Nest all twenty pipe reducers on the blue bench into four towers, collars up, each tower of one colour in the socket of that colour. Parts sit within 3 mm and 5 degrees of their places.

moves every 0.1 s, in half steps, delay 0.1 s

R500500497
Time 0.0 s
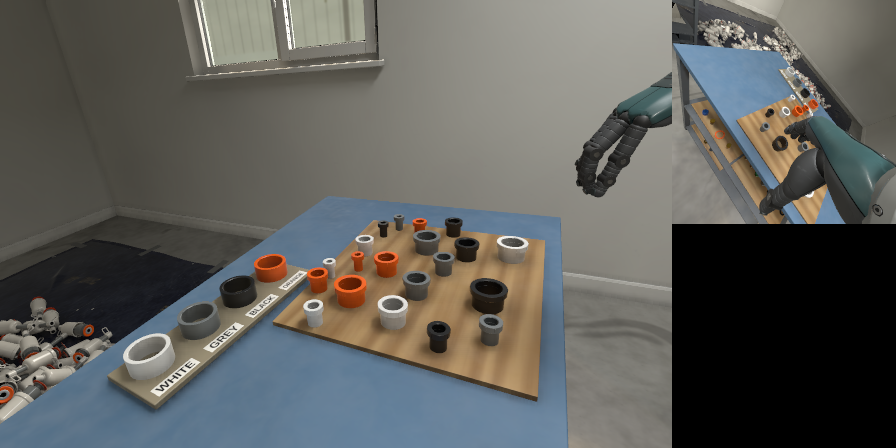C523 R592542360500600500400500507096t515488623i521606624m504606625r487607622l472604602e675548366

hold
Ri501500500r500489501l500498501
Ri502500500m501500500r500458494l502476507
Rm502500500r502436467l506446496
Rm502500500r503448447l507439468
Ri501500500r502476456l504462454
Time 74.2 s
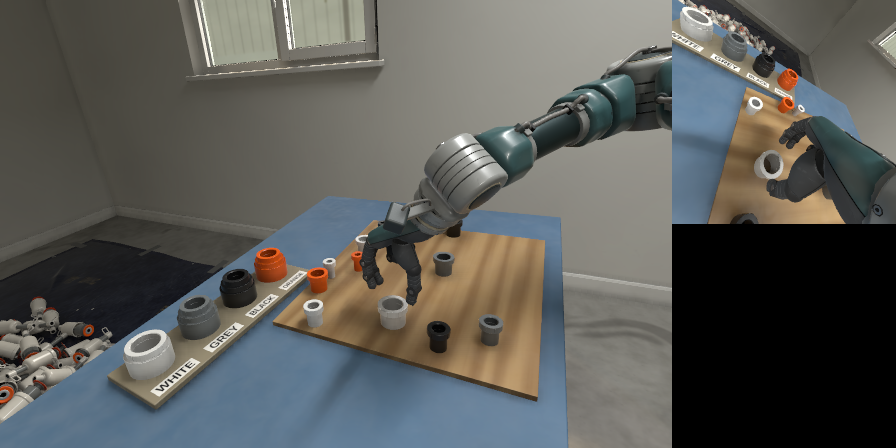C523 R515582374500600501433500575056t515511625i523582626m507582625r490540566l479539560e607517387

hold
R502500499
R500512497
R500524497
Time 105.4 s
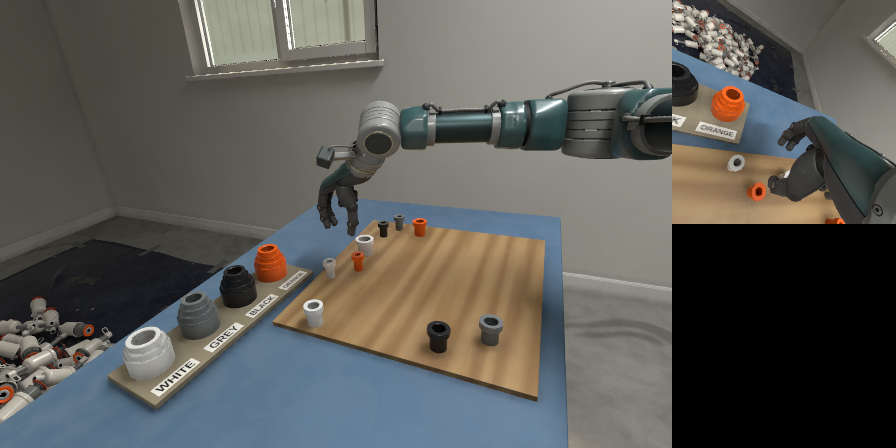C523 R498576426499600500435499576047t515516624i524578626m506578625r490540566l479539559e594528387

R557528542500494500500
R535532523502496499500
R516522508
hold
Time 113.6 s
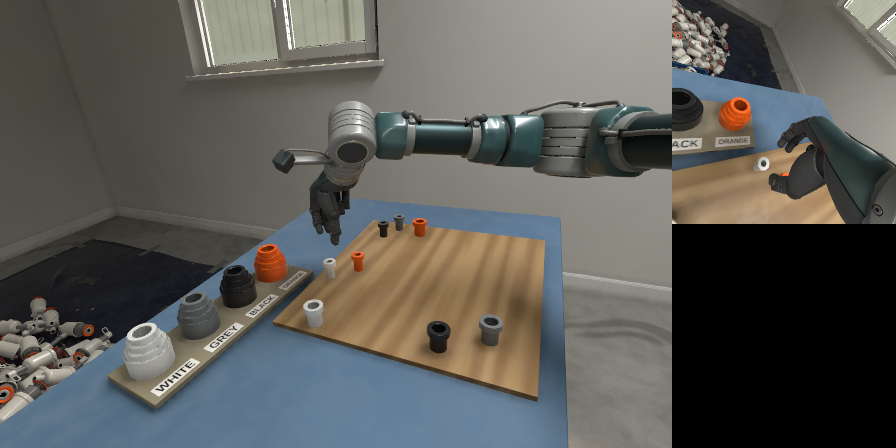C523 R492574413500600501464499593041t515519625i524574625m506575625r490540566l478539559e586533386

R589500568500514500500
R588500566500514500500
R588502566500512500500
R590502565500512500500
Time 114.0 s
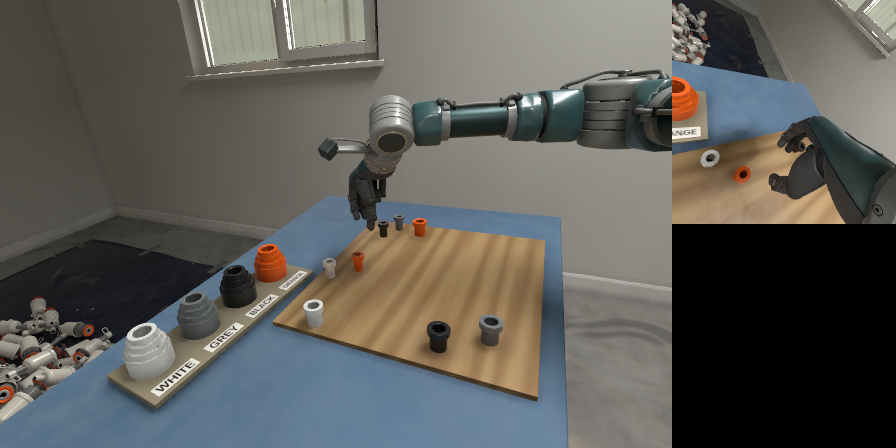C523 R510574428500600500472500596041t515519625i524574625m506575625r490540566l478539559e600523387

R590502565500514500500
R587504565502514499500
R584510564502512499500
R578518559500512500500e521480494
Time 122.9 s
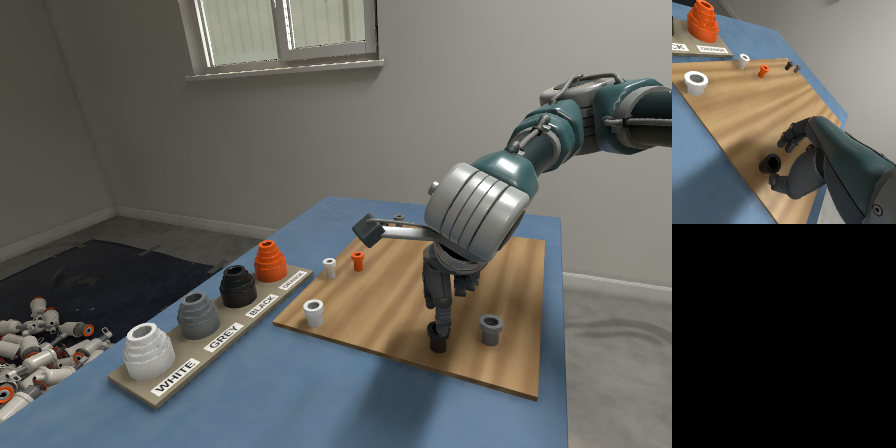C523 R528583358500600501512499599040t515519625i524574625m506575625r490540566l479540559e585525387

R502526499t500503500i499497500m500498500
R500516497t500509500i499491500m500492500
R502508496t500512500i500488500m500488500
Rt500511500i500490500m500489500
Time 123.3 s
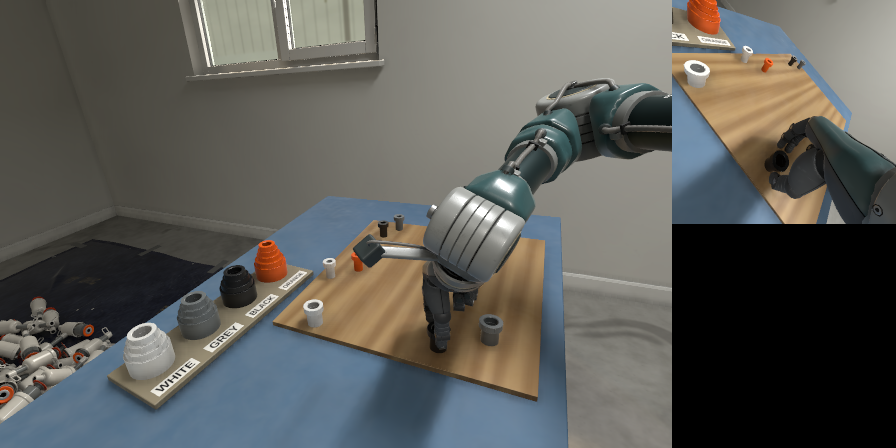C523 R528589358500600501511499599034t515522625i524571625m506572625r490540566l479540559e585526387

R502500499t500504499i500499499m500500499r500500499
Rt501509497i499498498m500500498r500500497l500500498
Rt502514496i499496498m499498498
R500494497t501512496m499495498r500500497l501500497
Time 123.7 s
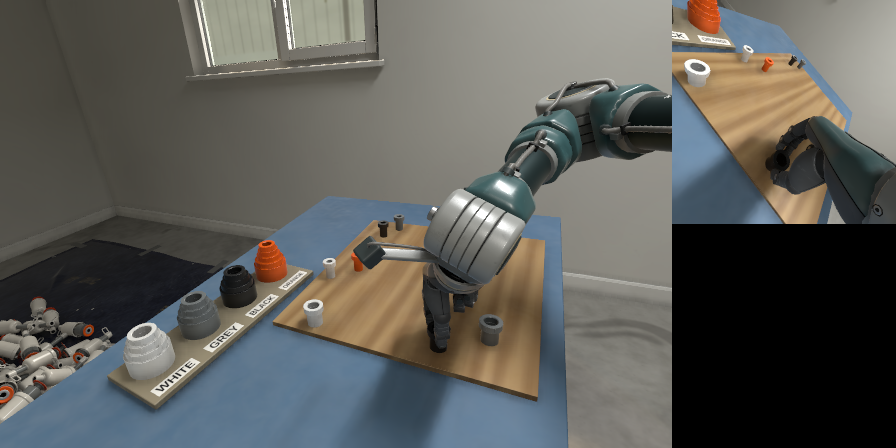C523 R528589358500600501511499599026t515527625i524567625m507568625r490540565l479540559e585527387

R500474497t501511497i499492498m500493498r500500497
R499450498l501501498
R486428505r500500497l500500498e504468505
R470420513499498498500l500500498e494452505
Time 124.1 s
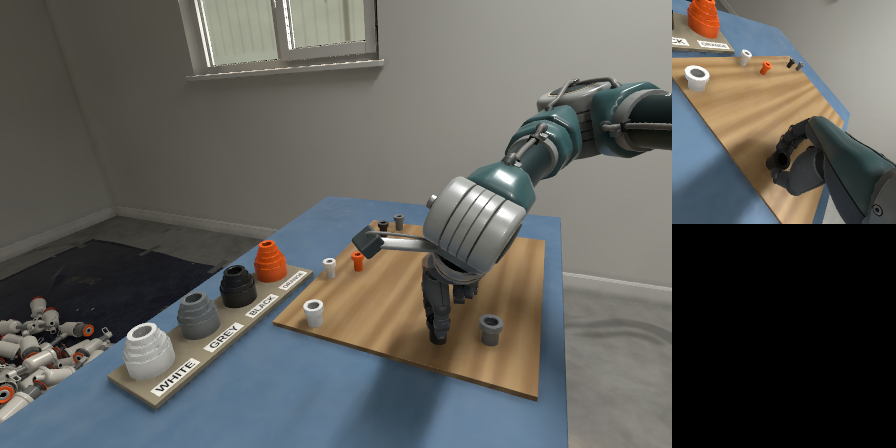C523 R528584358500600501512499599024t515528624i524567625m506567625r490540561l479540556e585525387

R441434528500494500500t501512497r500501497l500500498e480458500
R415456540500490500500
R401476548500488500500r500501498l500501498
R397482550500490500500
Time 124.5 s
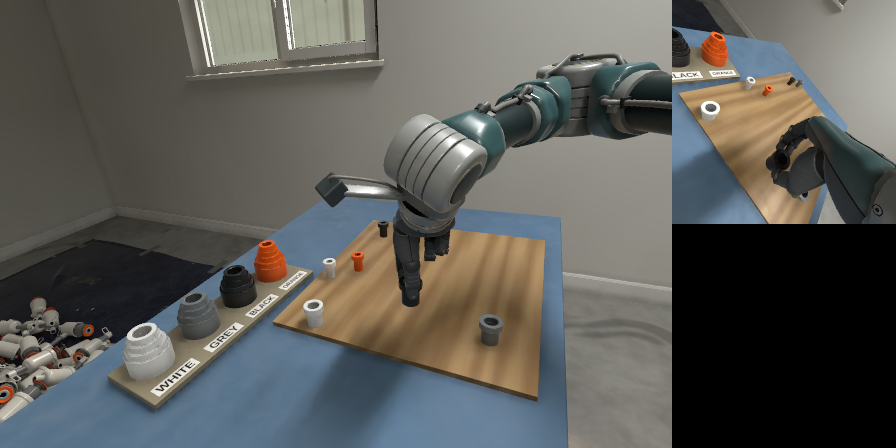C523 R517571363501600500508500600024t515528624i524567625m507567625r490541558l479540553e580518387

R397486550501488502500
R396486549501486502500r500501499l500501499e449492489
R396486549501486502500e445492484
R396486549502486503500e443492481
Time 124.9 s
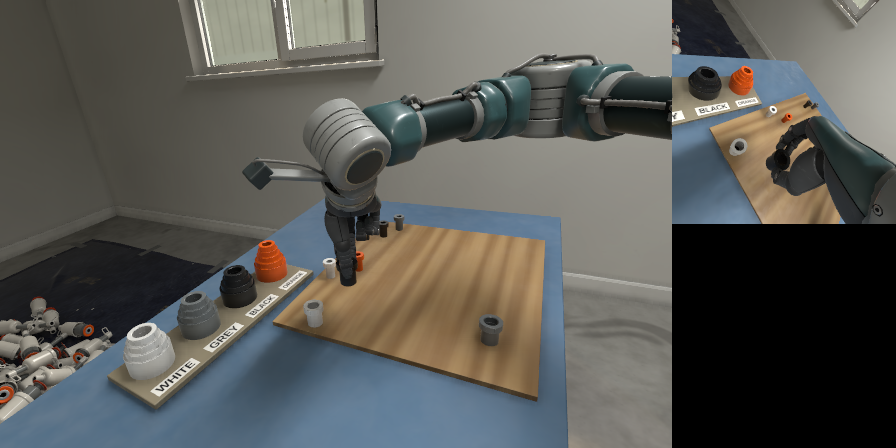C523 R495568374501600500499500600024t515528624i524567625m507567625r490541557l478541552e570517385

R397488550502486503500t502512497r499501499e444496480
R397486550501486502500e441496475
R396488549501486502500e433496468
R396490549501486502500
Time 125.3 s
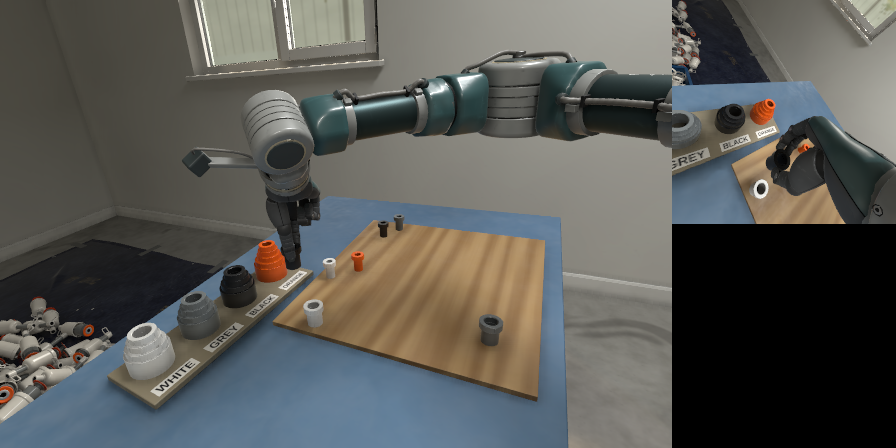C523 R473565385501600500489501599024t515528624i524567625m507567625r490542556l478542551e557515380

R398500547502486503500
R405510547502488503500
R433526534502490503500
R462536516
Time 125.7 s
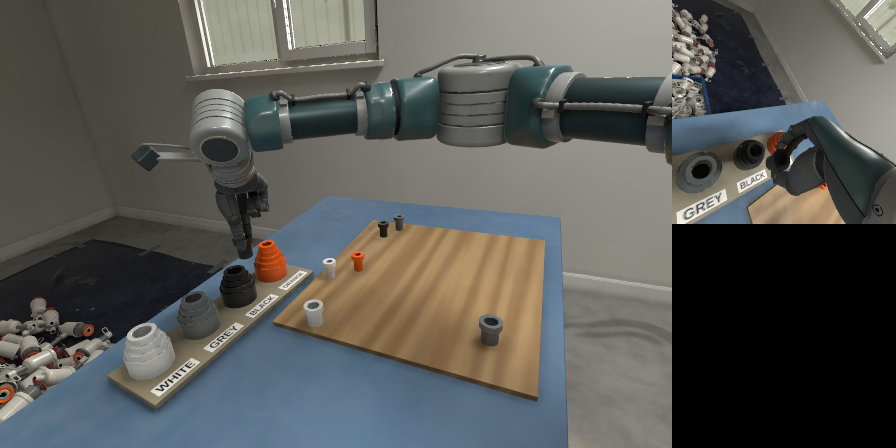C523 R452565395501600500480501598024t516528624i524567625m507567625r490542556l478542551e541515371

R488530504
R498514501
R503502498501498502500
hold
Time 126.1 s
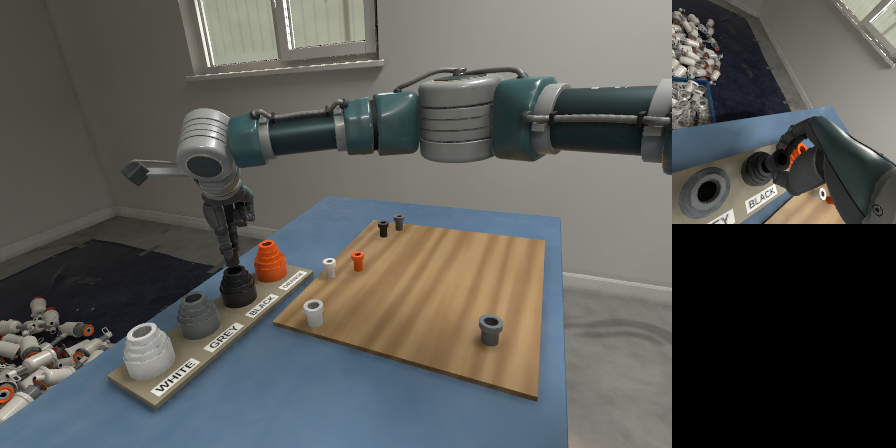C523 R447570397500600500478500597024t516528624i524567625m507567625r490542556l478542551e537518367

hold
R501506494
R501514494503500500500
R501518494
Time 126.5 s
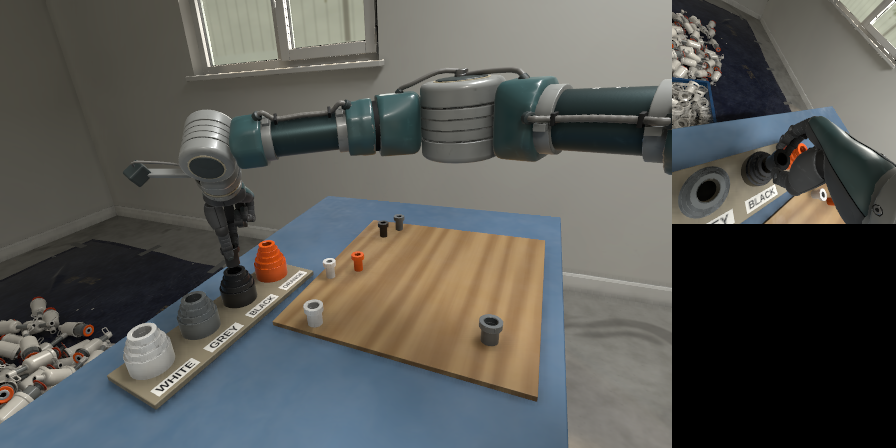C523 R447571397500600500477500597024t516528624i524567625m507567625r490542556l478542551e537519367

R502518496
R503520498
R503524498t500509498i499495499m500496499
R502520496t500503500i500498500m500499500
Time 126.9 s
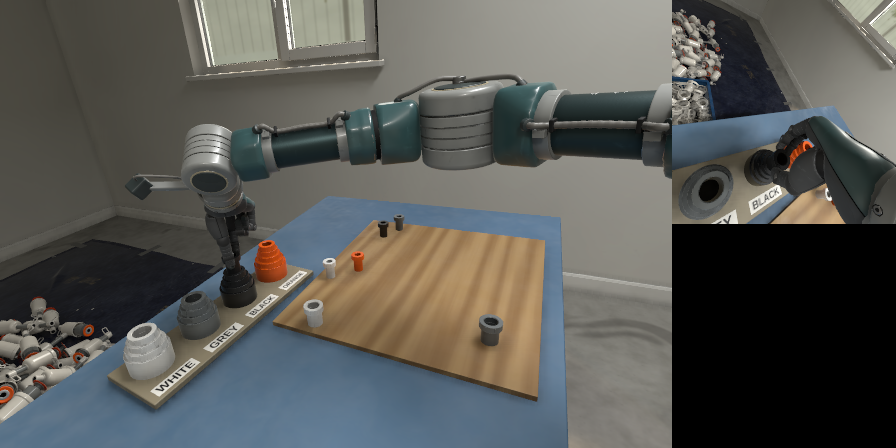C523 R447575397500600501477499597024t516528624i524567625m507567625r490542556l478542551e537521367

R502514496t500499500i500501500m500501500
R502506496t500499500i500501500m500501500
R503504498t500499500i500502500m500502500
Rt500498500i500503500m500503500
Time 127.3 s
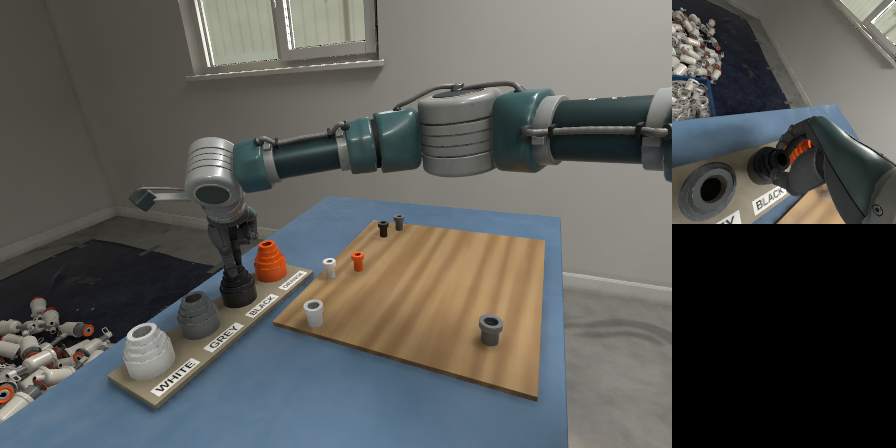C523 R447579397500600501477499597027t515526624i524568625m507568625r490542556l478542551e537522367

Rt500494500i500505500m500506500r500499501l500499501
Rm500507501r501497503l500500503
Rm500507501r500498506l501498505
R502494496i500502500m500502500l500499503e493492498
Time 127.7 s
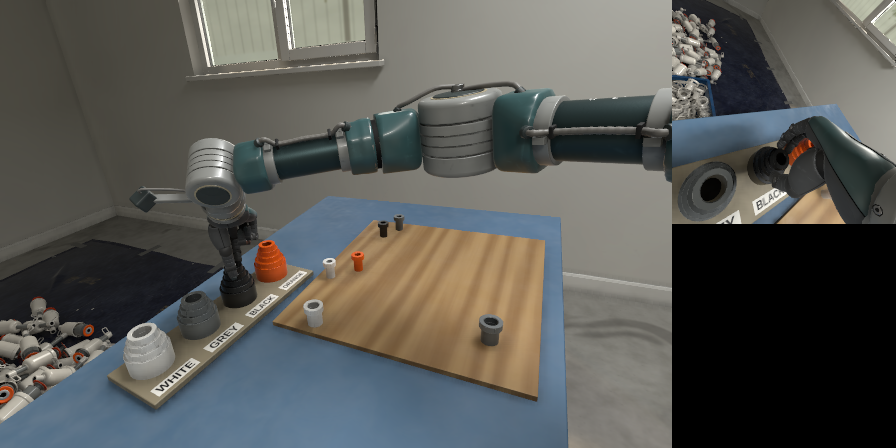C523 R447579397500600502477499597037t515521624i524572625m507573625r490541557l478541552e537523367

R505472496m500499500r500500503l501498504
R511450494500494500500r500500502
R541450484500482500500r500500502l501499503
R574464472500470500500r500500502
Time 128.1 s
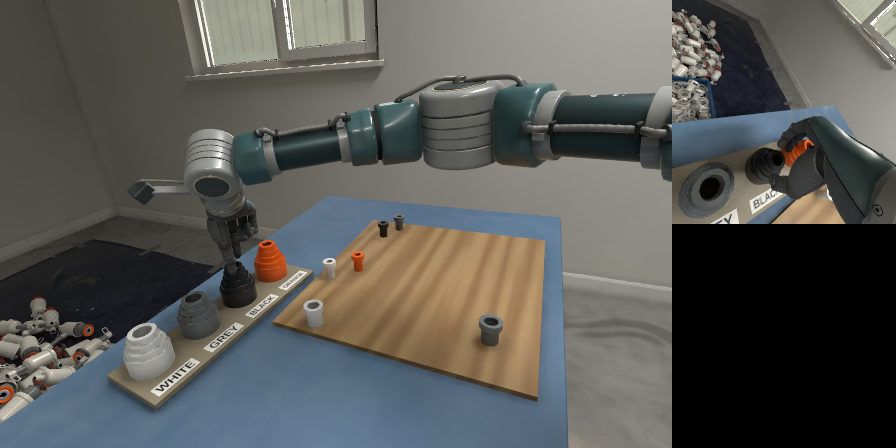C523 R447574397500600502475498597040t515520624i524574625m507575625r490540562l479539557e538519368

R595480466500462500500r500500502l500500502
R598492463499460498500r500500502l500500501
R594502461499458498500e612498545
R594506461497458500500e609498535
